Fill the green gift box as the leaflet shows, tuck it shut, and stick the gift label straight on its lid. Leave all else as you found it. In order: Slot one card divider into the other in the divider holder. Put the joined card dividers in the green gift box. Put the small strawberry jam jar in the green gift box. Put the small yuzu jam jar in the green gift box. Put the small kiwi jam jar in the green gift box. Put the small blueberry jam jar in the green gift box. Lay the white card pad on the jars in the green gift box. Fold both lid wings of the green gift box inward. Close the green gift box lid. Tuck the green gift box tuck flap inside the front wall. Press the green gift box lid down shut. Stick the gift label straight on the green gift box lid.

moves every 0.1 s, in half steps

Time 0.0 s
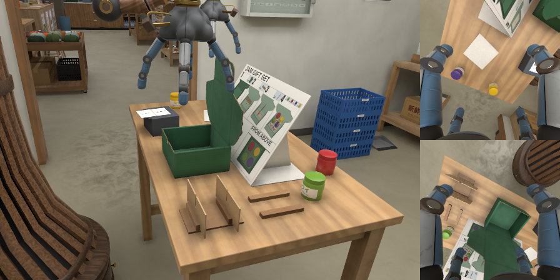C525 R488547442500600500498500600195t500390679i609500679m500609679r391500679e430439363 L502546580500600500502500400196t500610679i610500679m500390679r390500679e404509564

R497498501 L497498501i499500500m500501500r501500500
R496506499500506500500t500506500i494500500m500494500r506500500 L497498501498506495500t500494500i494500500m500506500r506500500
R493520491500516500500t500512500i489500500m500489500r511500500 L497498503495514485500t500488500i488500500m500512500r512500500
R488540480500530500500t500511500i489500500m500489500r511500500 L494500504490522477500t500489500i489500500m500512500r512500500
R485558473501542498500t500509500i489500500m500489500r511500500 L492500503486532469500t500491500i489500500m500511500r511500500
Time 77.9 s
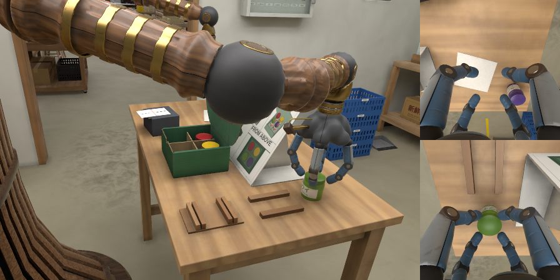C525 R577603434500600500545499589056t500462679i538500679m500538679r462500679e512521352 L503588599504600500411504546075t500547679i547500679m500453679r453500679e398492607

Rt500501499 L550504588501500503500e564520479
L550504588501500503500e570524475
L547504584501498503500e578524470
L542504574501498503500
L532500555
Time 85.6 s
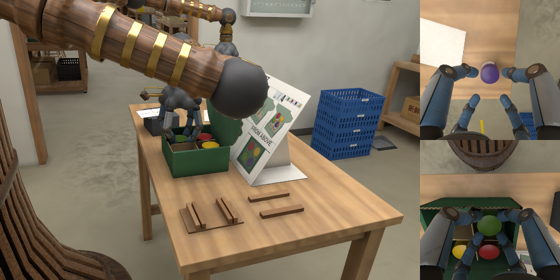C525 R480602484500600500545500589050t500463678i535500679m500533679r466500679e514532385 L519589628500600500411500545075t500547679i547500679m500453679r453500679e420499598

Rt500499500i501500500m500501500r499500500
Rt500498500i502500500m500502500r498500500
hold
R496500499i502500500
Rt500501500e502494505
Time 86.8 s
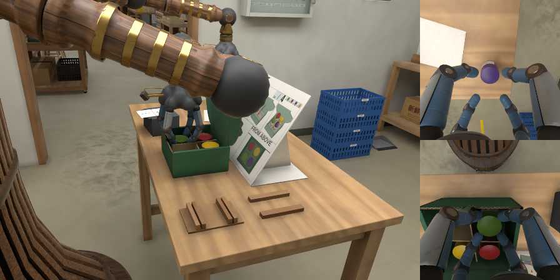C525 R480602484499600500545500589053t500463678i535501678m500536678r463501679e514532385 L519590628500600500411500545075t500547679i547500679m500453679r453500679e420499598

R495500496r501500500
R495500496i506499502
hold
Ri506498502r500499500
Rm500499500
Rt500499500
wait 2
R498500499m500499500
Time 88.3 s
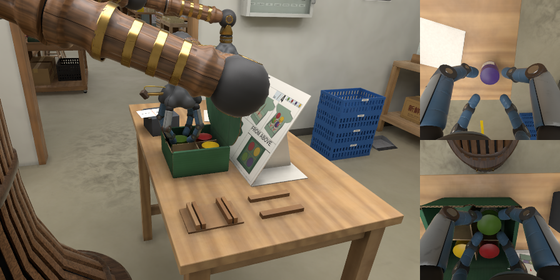C525 R480600485499600501545500589053t500463678i540499680m500536679r463500679e514531386 L520592628500600500411500545075t500547679i547500679m500453679r453500679e421500598

R498458499i503500501 L499542497e520526486
R500448494t500499500i499501499m500503500r498500500 L499542497e520524486
R503440475t500498501 L497538497
R504440450t500497501i498501499m500503501 L497530497t500497500i496500499m500504499r503500500
R510450424t500498501e504472433 L499514497t500495500i494500499m500506499r505500500
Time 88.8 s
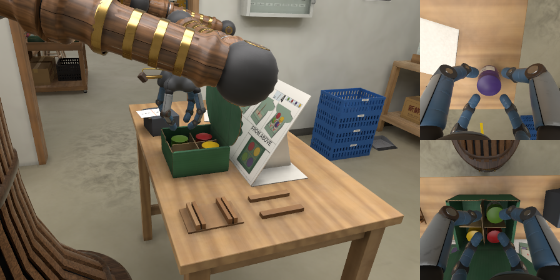C525 R481585477500600501545499589057t500462678i540500679m500539679r461500679e516525381 L519603629500600499411500546072t500546679i545500679m500455679r454500679e423506596

R512464408e499476414 Lt500495500m500506500
R512470402 Lt500495500i495500500m500505500r505500500
R512472402 Lt500495500i496500500m500504500r505500500
R512472402 Lt500499500i500499500m500501500r501500500
R512472402e473478402 Lt500496498i495500498m500506498r506500498
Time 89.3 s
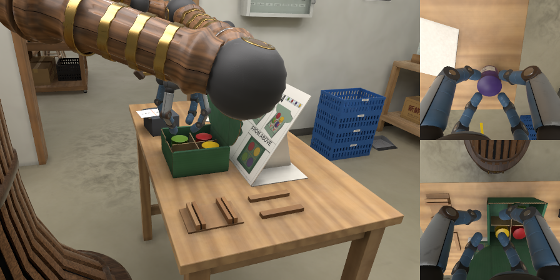C525 R484577451500600501545499589058t500461679i540500679m500539679r461500679e513520354 L520603629500600500411500545059t500539679i540500679m500461679r460500679e423506596

R512472402 Lt500499500i498500500m500501500r502500500
R512472402496500499500e469450398 Lt500497499i496500499m500504499r505500499
R513472400e463428396 Lt500494498i492500497m500508497r508500497
R514472403497500501500e450444395 Lt500491497i487500495m500513495r513500495
R512474408e442470405 Lt500495498i492500497m500508497r507500497
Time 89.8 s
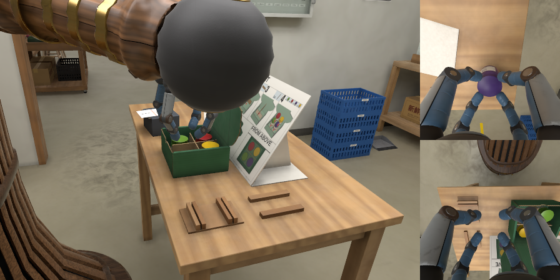C525 R488569424501600500545499590058t500461679i540500679m500539679r461500679e502507324 L520603629500600500411500545050t500535677i536500677m500465677r466500677e423506596

R510476418e442480416 Lr505500498
R507482438 L499496497t500497499i494500498m500506498r504500498
R505490459 Lt500498499i495500498m500505498
R502496479
Lm500504498r504500499
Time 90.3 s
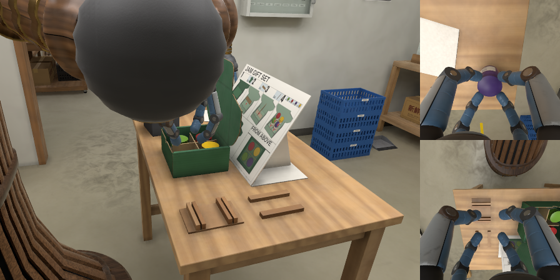C525 R490566412500600500545500590058t500461679i540500679m500539679r461500679e490504308 L520603628500600500411500545051t500536677i536500677m500465677r465500677e423507595

R498498499 Lt500497499m500505498
Lt500495498i492500497m500507497r506500497
Lt500493497i489500496m500510496r510500496
Lm500511496
hold
hold
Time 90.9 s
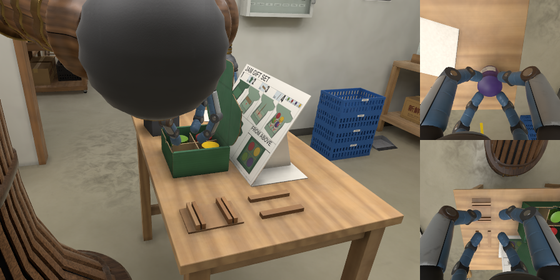C525 R490566412500600500545500589058t500461679i540500679m500539679r461500679e491504308 L520603628500600500411500545050t500535677i535500677m500465677r466500677e423507596

L497480497
L495462492
L485446473
L474438451e468458522
L464432437e456450524
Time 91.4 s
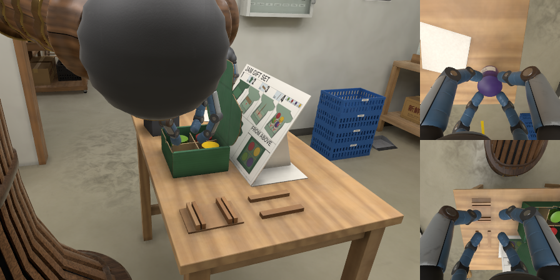C525 R490566412500600500545500589058t500461679i540500679m500539679r461500679e491504308 L517593623501600500411500545050t500535677i535500677m500465677r466500677e416499600

L459436424e457456522
L456454414e459464517
L452472407e465478514
L451482404e468484511
L451486404e476486508
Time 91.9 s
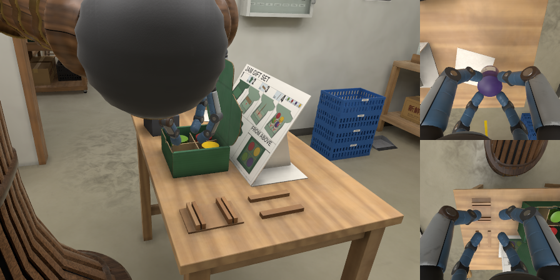C525 R490566412500600500545500589058t500461679i540500679m500539679r461500679e491503308 L504582596501600501411500545050t500535677i535500677m500465677r466500677e402489605

L450488401e481488505
L450488401e486486503
L450488401e489484502
L449488403e491488501
L450486401e498490499
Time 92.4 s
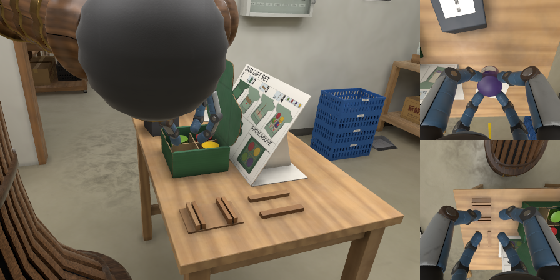C525 R490566412500600500545500589058t500461679i540500679m500539679r461500679e491504309 L490579570501600501411501545050t500535677i535500677m500465677r466500677e395483607

L452488402e505492498
L451488404e507494498
L450488401e511496498
L452488402e522494493
L455490401e529496492
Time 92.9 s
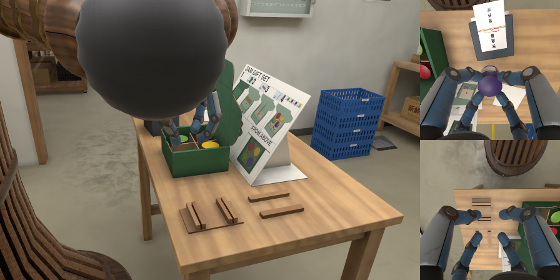C525 R490566412500600500545500589058t500461679i540500679m500539679r461500679e491504309 L477577543501600501411501545050t500535677i535500677m500465677r466500677e397480606

L462490398e544500487
L472490395e561502481
L486492392e580502471
L499494392e592508462
L509494394e596514456
